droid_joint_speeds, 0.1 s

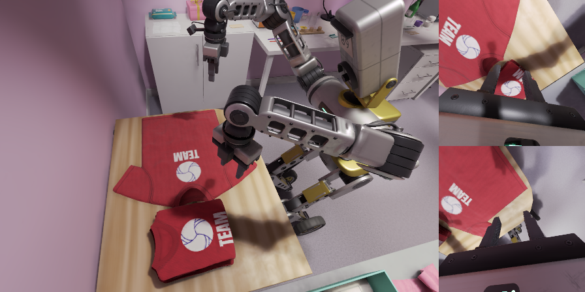R joints 144 29 -131 69 -45 100 -123, 476 -239 1039, 0 0 -100, -50 -87 0, 45. L joints 131 14 -124 55 -46 97 -120, 527 137 1000, 0 0 -100, -47 88 0, 45. Torso joints 223. Base. Camera 663 403 1455, -21 -59 -78, -96 28 5

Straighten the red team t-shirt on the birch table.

[-0.16, 0.10, -0.01, 0.02, -0.16, -0.17, 0.61, 0.59, -0.05, -0.11, -0.09, -0.02, 0.08, -0.12, 0.62, 0.59, 0.002, 0.000, 0.000, 0.00]
